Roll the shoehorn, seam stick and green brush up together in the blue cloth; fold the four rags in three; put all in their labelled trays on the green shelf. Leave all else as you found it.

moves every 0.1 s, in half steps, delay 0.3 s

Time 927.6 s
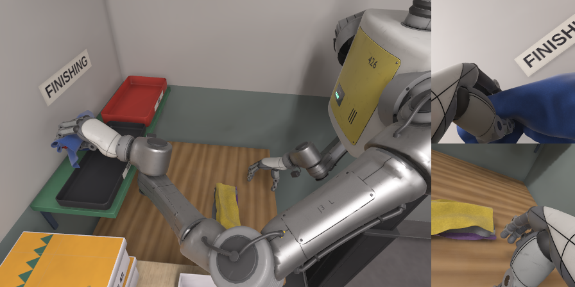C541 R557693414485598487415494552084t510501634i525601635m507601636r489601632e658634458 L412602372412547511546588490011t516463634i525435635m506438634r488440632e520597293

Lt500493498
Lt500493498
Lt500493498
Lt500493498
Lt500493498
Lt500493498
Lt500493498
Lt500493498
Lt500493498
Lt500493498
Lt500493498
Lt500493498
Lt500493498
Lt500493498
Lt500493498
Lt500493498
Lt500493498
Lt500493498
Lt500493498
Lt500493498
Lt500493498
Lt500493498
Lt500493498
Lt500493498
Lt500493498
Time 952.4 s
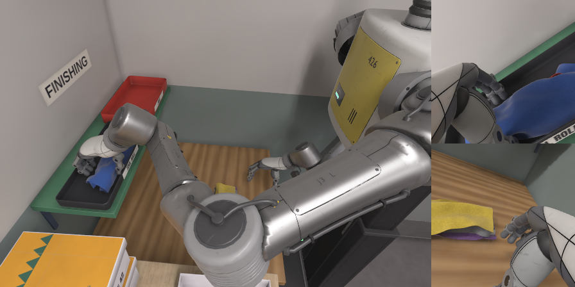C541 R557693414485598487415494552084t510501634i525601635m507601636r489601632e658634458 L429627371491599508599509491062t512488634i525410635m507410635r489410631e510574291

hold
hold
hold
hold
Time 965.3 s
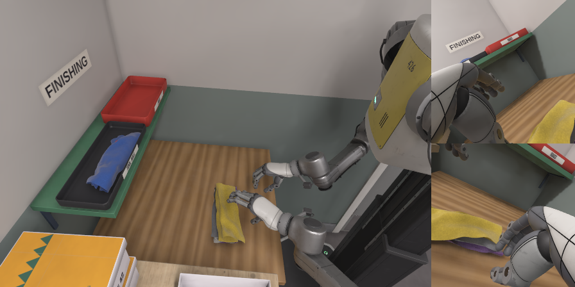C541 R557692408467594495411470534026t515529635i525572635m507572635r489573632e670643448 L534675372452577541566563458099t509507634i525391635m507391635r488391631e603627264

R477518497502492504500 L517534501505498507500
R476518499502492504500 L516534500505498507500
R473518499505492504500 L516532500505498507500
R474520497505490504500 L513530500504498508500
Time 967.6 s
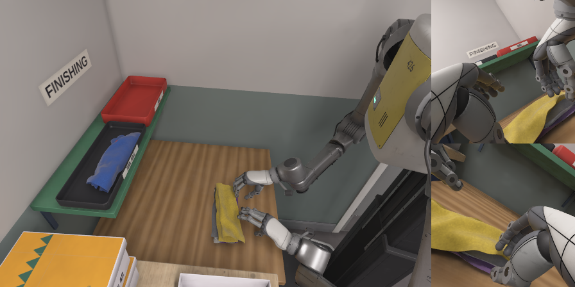C541 R537701404463593495408464512026t515529635i525572635m507572635r489573632e651646451 L542696371434560547555580475099t509507634i525391635m507391635r488391631e601634274

R495514493e488502496
R497520495
R500524497
R500522500
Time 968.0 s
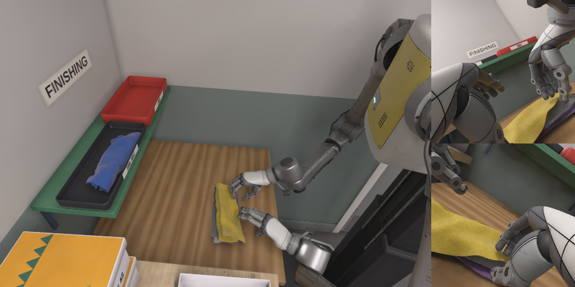C541 R535701403464593494407464507026t515529635i525572635m507572635r489573632e647646453 L542696371434560547555580475099t509507634i525391635m507391635r488391631e601634274

R502518501
R502514501
R503512500
R502512501
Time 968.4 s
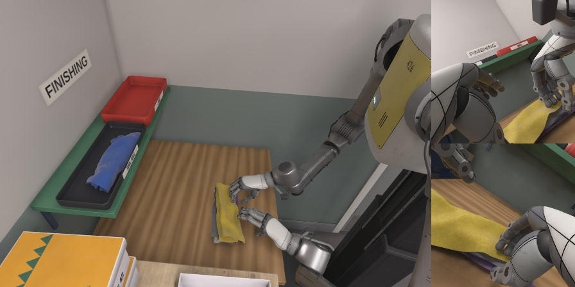C541 R534706402464593494407464507026t515529635i525572635m507572635r489573632e646646451 L542696371434560547555580475099t509507634i525391635m507391635r488391631e601634274

R502510501
R502508501
R503506500
hold
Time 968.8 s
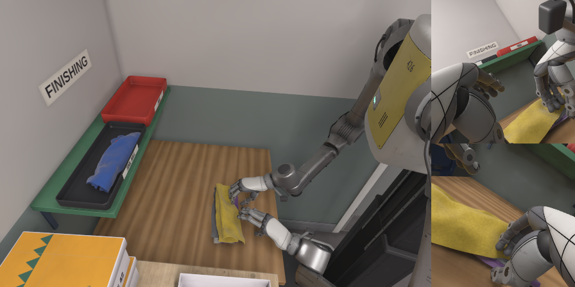C541 R534709402464593494407464507026t515529635i525572635m507572635r489573632e645647450 L542696371434559547555580475099t509507634i525391635m507391635r488391631e601634274

hold
Rt500499500
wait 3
R499500502500500503500t500501500i500499500m500499500r500498500
R499502502501500508500t501504500i500495500m500495500r500494500
R498502503500500510500
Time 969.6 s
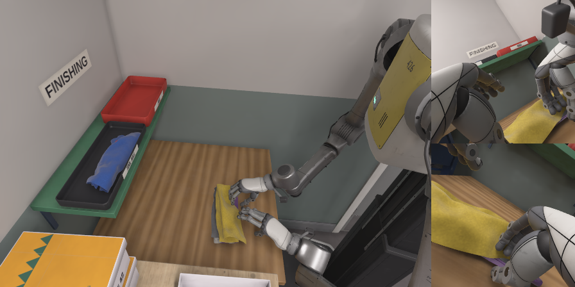C541 R534710402464593494407464507025t515530634i525572635m507572635r489573632e645647449 L542696371434559547555580475099t509507634i525391635m507391635r488391631e601634274

R499502502500500510500t501504500i500496500m500495500r500496500
R497502500501500508500i500499500m499500500r500495500
R497500500501500508500t500505499i499498500m500499500r500495500
R499500502t500504499i499498500
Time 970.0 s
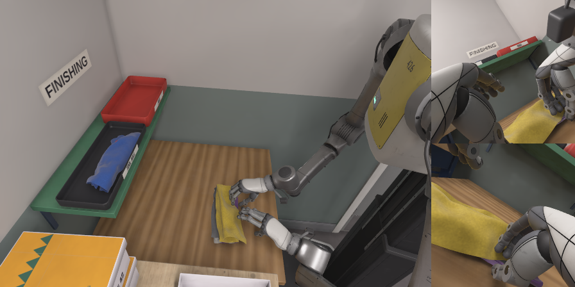C541 R534710402460592494408461507018t516534634i525568635m507568635r489568632e645647449 L542696371434559547555580475099t509507634i525391635m507391635r488391631e601634274

Rt500504499i500497499m500498500
Rr500498500
Rt499496501i501501500r500504500
Rt499496501i500502501
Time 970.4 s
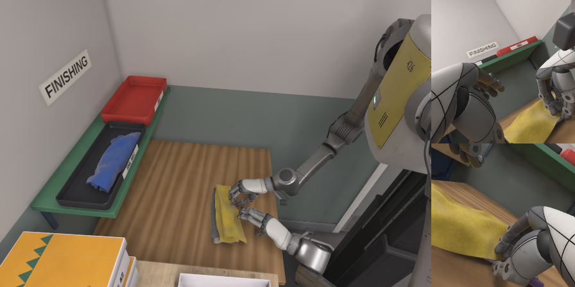C541 R532710402455589495411456507010t517539633i524565635m507566635r489562632e644647450 L542696371434560547555580475099t509507634i525391635m507391635r488391631e601634274

Rm500501501
hold
hold
hold
Rt500498501
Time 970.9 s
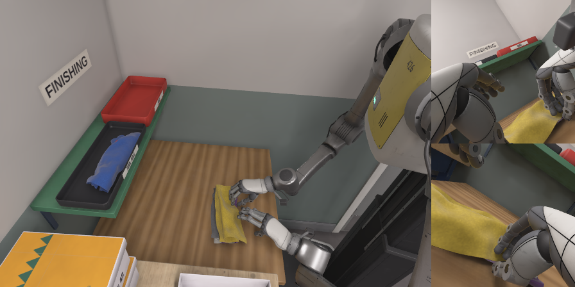C541 R532710402455589495411456507012t516537634i525565635m506566636r489566632e644646450 L542696371434560547555580475099t509507634i525391635m507391635r488391631e601634274

hold
Rt500501501i500498500m500496500r500496500
R500498500t500502499i500499499m500498499r500494500
R500498500500500497500t501507498i500496499m500497499r500494500
R499496502t501508498i500496499m500498499r500495500
R499496502500500497500t500505499
R500496500500500497500t499496501i500501501m500499500r500497500
R500496500500500497500t500498502i500499501m500496501r500495500
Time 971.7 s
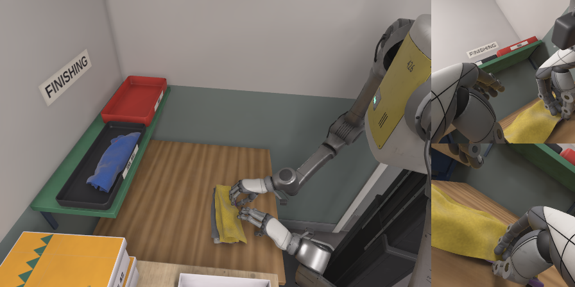C541 R532710402456590495410456507007t517540634i525563635m506563635r489560632e644647450 L542696371434560547555580475099t509507634i525391635m507391635r488391631e601634274

Rt500500502i500498501r500494500
R502496501t500503500i500496500m500495500
Rt501506500i500495500m500494500
R502498501t501506500i500495500m500495500
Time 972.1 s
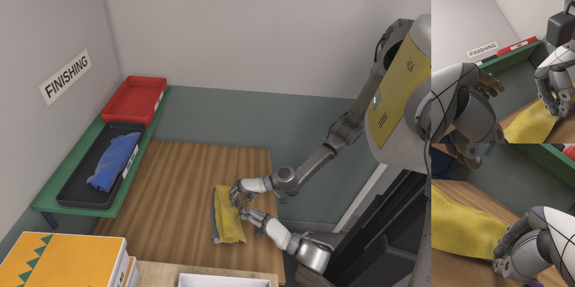C541 R532710402458591494409458507003t517542633i525561635m506561635r489557632e644647449 L542696371434559547555580475099t509507634i525391635m507391635r488391631e601634274

R502498501501500498500i500495500m500495500
Ri500497499m500498499
R500500500500500500500t501509497i499495498m500496498
Rt502512496i499495498m500496498
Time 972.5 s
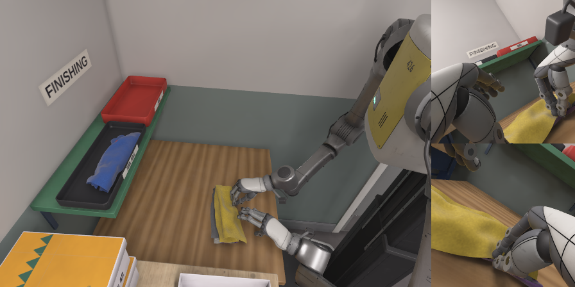C541 R532709402458591494409459507000t517544635i525557636m506555636r489552632e644647449 L542696371434559547555580475099t509507634i525391635m507391635r488391631e601634274

Rt502512496
R503498500t501512497
Rt501512497i499496499
R503496500
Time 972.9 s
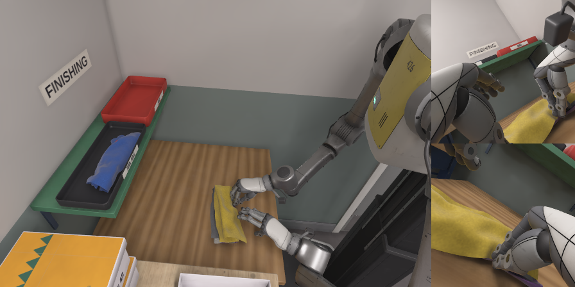C541 R532710402459591495409459507000t517545636i525553635m507551635r489551632e644647449 L542696371434560547555580475099t509507634i525391635m507391635r488391631e601634274

R502492501500500503500t502513496i499495498
R502488501501500506500t501512496
R502488501499500507500t501512496
R502488501499500507500t501512496
R502486501499500507500t502512497
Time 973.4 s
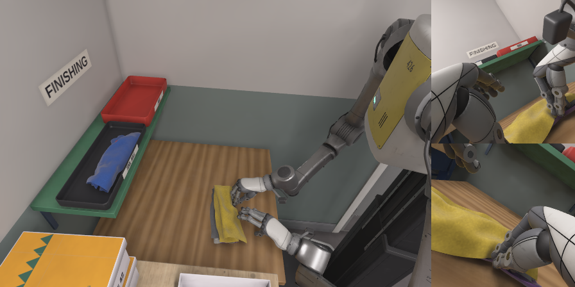C541 R532709402458590495409458507000t518545636i526553635m507551636r489551632e645647449 L542696371434559547555580475099t509507634i525391635m507391635r488391631e601634274

R502488501501500506500
hold
Rt502513496
Rt502513496
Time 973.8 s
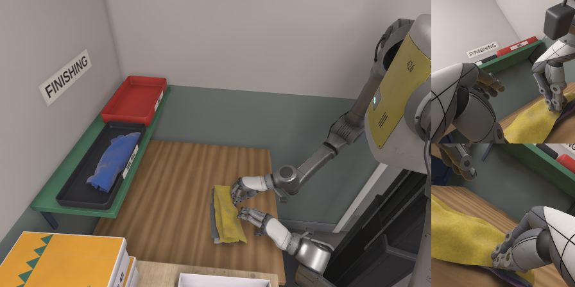C541 R531706402453588495412454507000t517545636i526553635m507551635r489551632e645646450 L542696371434559547555580475099t509507634i525391635m507391635r488391631e601634274

Rt501504499i499500500m500502500r500502500
Rt500501498i499503500m499504500r500504500
Rt500501498
Ri500502500m500502500
Rt501503499
Rt501505499i501501500m500499500
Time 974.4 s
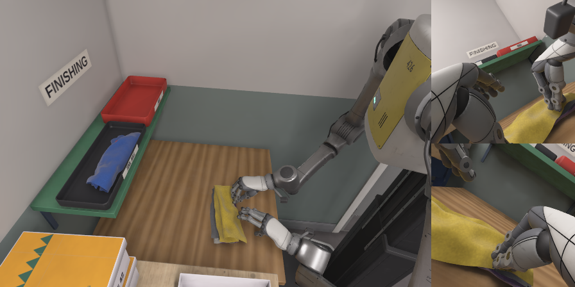C541 R531706402453588495412453507000t517544636i526553635m507552635r489552632e645646450 L542696371434559547555580475099t509507634i525391635m507391635r488391631e601634274

hold
Rt501504499i501502500
Rt500502499i500503500
hold
Rt501503499
Rt501505499i501502500
Ri501502500
hold
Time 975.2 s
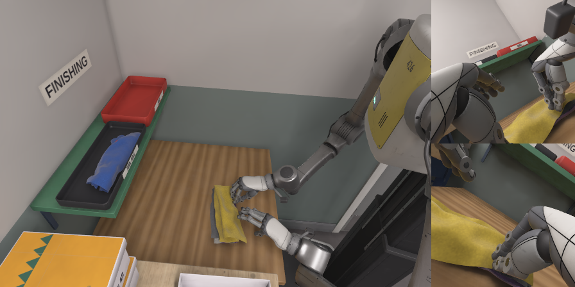C541 R531706402453588495412453507000t517542635i525553635m506554635r489555632e645646450 L542696371434559547555580475099t509507634i525391635m507391635r488391631e601634274

Rt501503499i501503500
Rt500502499
hold
Rt501503499
Rt501504499
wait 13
Rt501503499
hold
hold
hold
Rt501504499
hold
hold
hold
Rt501503499
hold
hold
hold
Rt501504499
hold
hold
hold
Rt501503499
hold
hold
Ri501503500
Rt501504499i501503500
Ri501503500
Ri500503500
hold
Rt501503499
Ri501503500
Rt501504498i501503500
Ri501503500m500500499
Ri501502500
Rt501505499i501502500m500499500
R502492501t500503499i502508501m500502500r500502500
R500484500501502496500t498491501i502516502m501513502r500510501
R500478500499502492500t496476500i501528501m501525501r500522501
R500476500500502490500t495472500i501527499m500526500r500526500
R500478503500502490500t497481499i499519498m500518499r500516499
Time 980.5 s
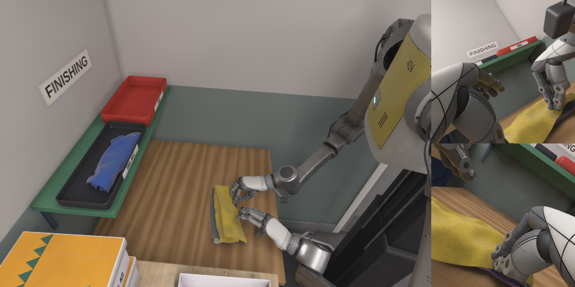C541 R531706402453588495412453507000t517543634i525553635m506554635r489555632e646646450 L542696371434559547555580475099t509507634i525391635m507391635r488391631e601634274

R502482501500502490500t499492499r500510499
R502484501499502492500m500503500r500504499
R502488501501502493500i499500500
R502492501502502491500t500501500
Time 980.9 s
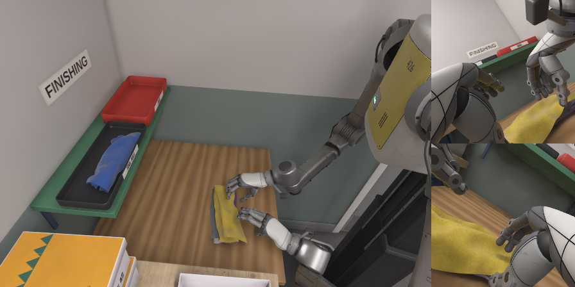C541 R531701402459591495409459508050t513517634i527584636m507582635r489582632e647647448 L543696371434559547555580475099t509507634i525391635m507391635r488391631e601634274

R500496500500500490500
R497498500499500492500i499499500
R496498502498502493500
R493500502499502492500i500499500
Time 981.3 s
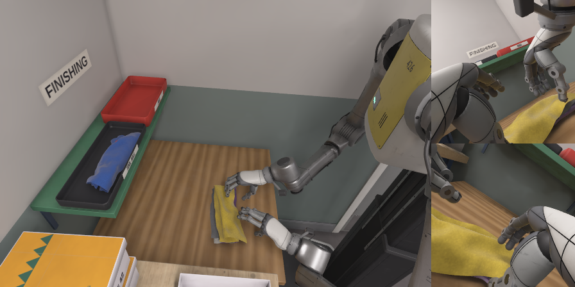C541 R531699403465593496407465509055t513515634i525586635m507585635r489586631e646647448 L542696371434559547555580475099t509507634i525391635m507391635r488391631e601634274

R493500502501500493500
R493500502501500493500
R494500501499502492500
R494502501498502493500
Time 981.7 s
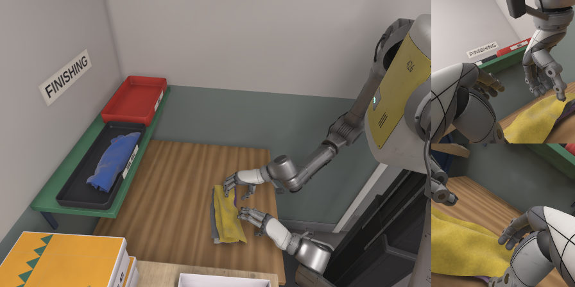C541 R531699403470595495405470510053t513516634i525586635m507585635r489586631e643647449 L542696371434560547555580475099t509507634i525391635m507391635r488391631e601634274

R496502502498500493500
R499504502499500494500
R500508500
R502516501
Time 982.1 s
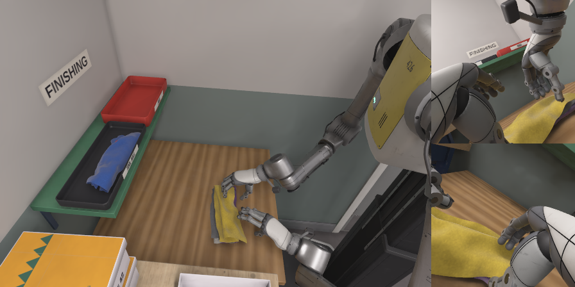C541 R529700403476597495403477511053t513516634i525585635m507585635r489586631e640647449 L542696371434559547555580475099t509507634i525391635m507391635r488391631e601634274

R503522502
R503524502
R502524501
R502520501
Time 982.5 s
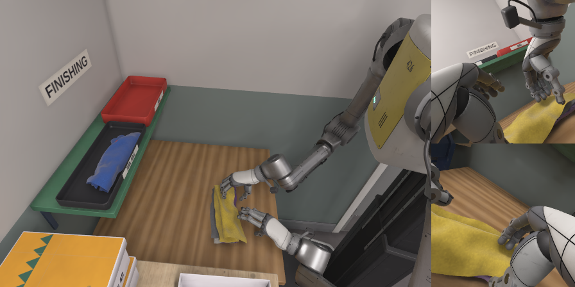C541 R528702403478598495403479511053t513516634i525585635m507585635r489586631e638647448 L542696371434559547555580475099t509507634i525391635m507391635r488391631e601634274

R503514500
R503510500
R503510500
R502510501
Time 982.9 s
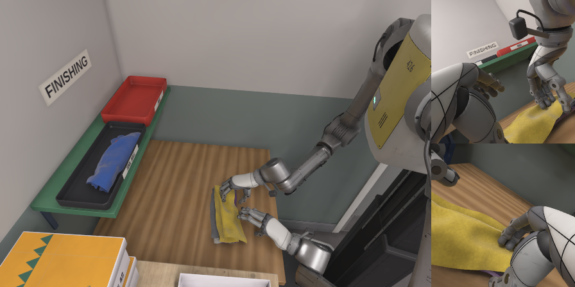C541 R528707403478598495403479511053t513516634i525585635m507585635r489586631e638647447 L542696371434560547555580475099t509507634i525391635m507391635r488391631e601634274

R502508501
R502504501
hold
hold
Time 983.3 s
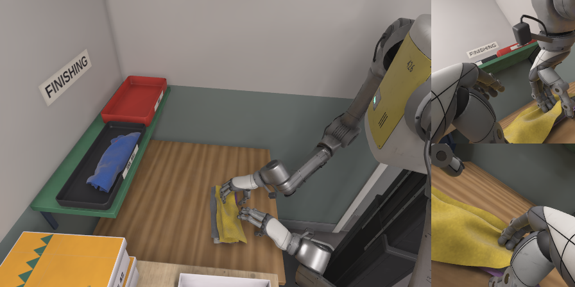C541 R528710403478597495403479511053t513516634i525585635m507585635r489586631e638647446 L543696371434559547555580475099t509507634i525391635m507391635r488391631e601634274

R502502501500500497500t500502500i500498500m500498500r500497500
R499502502t500507500i500496500r500494500
R499502502500500497500t501516498i499491499m500495499r500494500
R499502502500500497500t502525495i499486497m500493498r500494500
R499500502500500497500t503530491i499482496m500489498r500494500
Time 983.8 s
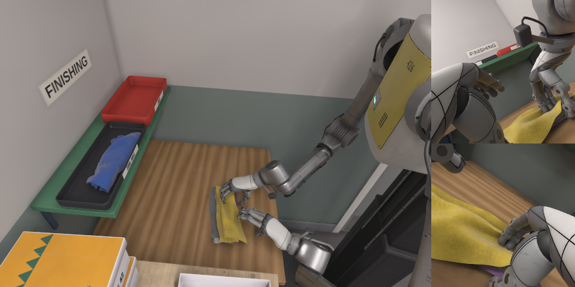C541 R528710403479598495403479511053t513516634i525585635m507585635r489586631e638647446 L542696371434559547555580475099t509507634i525391635m507391635r488391631e601634274

R499500502t498489502i501505501m500500501r500499500
R500500500500500497500t496478505i501512503
R497500500t496477505i501510503m500502502r499499500
R497498500500500497500t499495501i500500501
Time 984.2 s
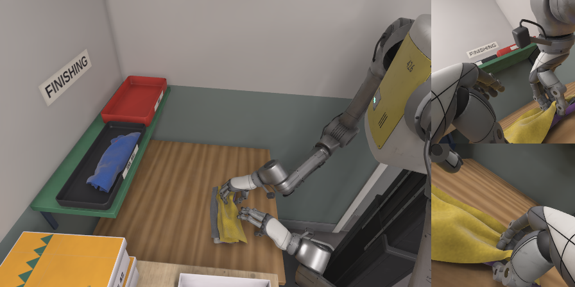C541 R528710403481598495402481511024t516536631i524573634m507579634r489580631e636647446 L542696371434559547555580475099t509507634i525391635m507391635r488391631e601634274

R496498502498500496500t500502500i500497500r500498500
R496498502498500496500t501504499m500500501
R499498502500500497500
Rt500502500
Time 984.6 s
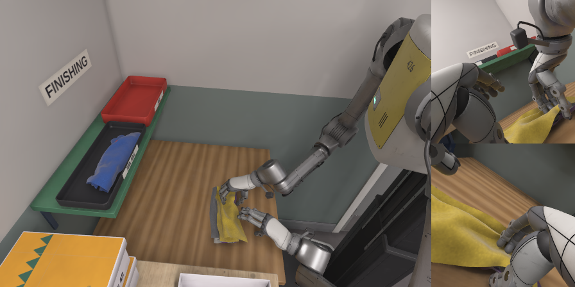C541 R527710403482598495402483511042t514520635i525580636m507578635r488579631e635647446 L543696371434559547555580475099t509507634i525391635m507391635r488391631e601634274

R502500501501500498500
hold
Rm500502501
Rt500502500i500497500m500498501r500498500
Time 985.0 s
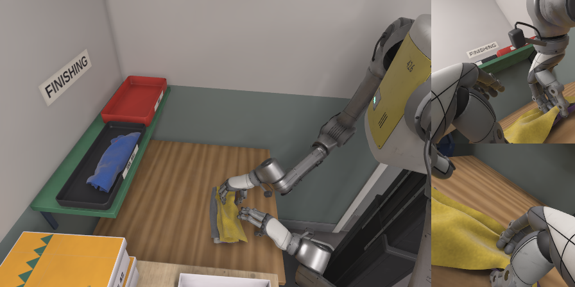C541 R526710403484599494402485511036t514524634i525577636m507576635r489578631e634646446 L542696371434559547555580475099t509507634i525391635m507391635r488391631e601634274

R500500500499500502500t501505500i500494500m500496500r500495500e496498505
R499500502499500504500t500505499i500496499m500499499r500492500e500500503
R499500502499500507500t500501500m500498500r500499500e504500498
R500500500501500508500t500500499i500499500m500499500r500499500e507502495
R500500500501500508500t500504499i499496500m500499500r500496500
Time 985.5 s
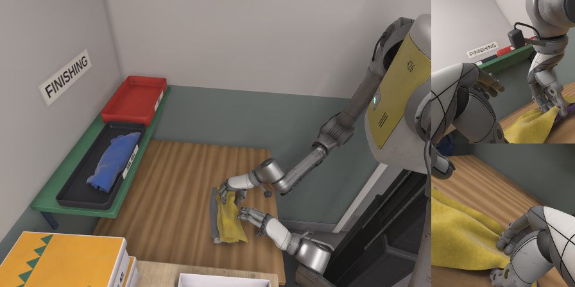C541 R526710403485599495402485511033t514525634i525575636m507574636r489576631e633646447 L542696371434559547555580475099t509507634i525391635m507391635r488391631e601634274

R499500502499500507500t500506499r500494500
R498500503500500510500
R499500502502500514500m500499500
R499498502500502516500t500503500i500499500r500498500
